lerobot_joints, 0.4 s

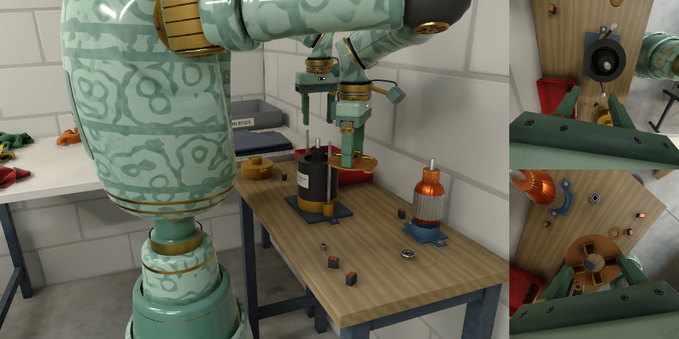R joints 101 43 -112 124 -122 88 -78, 371 -169 976, 0 -1 -100, -73 -69 1, 81. L joints 96 20 -98 107 119 -99 18, 398 41 1009, -1 1 -100, -99 17 1, 53. Torso joints 378. Base. Camera -77 -857 1243, 29 89 -34, 94 -33 -4
{"right_j1.pos": 100.8, "right_j2.pos": 42.5, "right_j3.pos": -111.6, "right_j4.pos": 123.5, "right_j5.pos": -122.0, "right_j6.pos": 87.6, "right_j7.pos": -77.9, "right_grip.pos": 74, "left_j1.pos": 95.8, "left_j2.pos": 20.3, "left_j3.pos": -98.3, "left_j4.pos": 107.2, "left_j5.pos": 119.0, "left_j6.pos": -99.3, "left_j7.pos": 17.5, "left_grip.pos": 48, "t1.pos": 378.2, "forward.pos": 0.0, "left.pos": 0.0, "turn_left.pos": 0.0}

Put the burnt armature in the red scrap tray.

{"right_j1.pos": 89.9, "right_j2.pos": 44.5, "right_j3.pos": -117.1, "right_j4.pos": 117.8, "right_j5.pos": -131.1, "right_j6.pos": 77.7, "right_j7.pos": -76.8, "right_grip.pos": 64, "left_j1.pos": 91.6, "left_j2.pos": 12.2, "left_j3.pos": -101.7, "left_j4.pos": 104.1, "left_j5.pos": 112.5, "left_j6.pos": -94.0, "left_j7.pos": 29.1, "left_grip.pos": 48, "t1.pos": 378.2, "forward.pos": 0.0, "left.pos": -0.1, "turn_left.pos": 0.0}
